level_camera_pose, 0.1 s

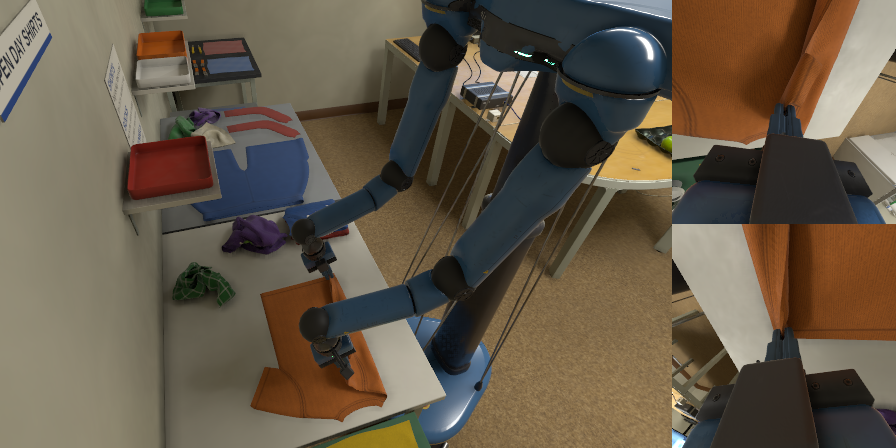R 3 984 821, 31 94 10, -89 33 -31, 4. L 48 961 504, 32 94 10, 89 -33 30, 4. Base. Camera 1023, 2 68 73, 100 -3 0
R501746455531594510411533469004 L512740376532594510589467530004 B500500500

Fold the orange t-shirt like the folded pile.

R501748455534593511412536469005 L509745375534593511588464530000
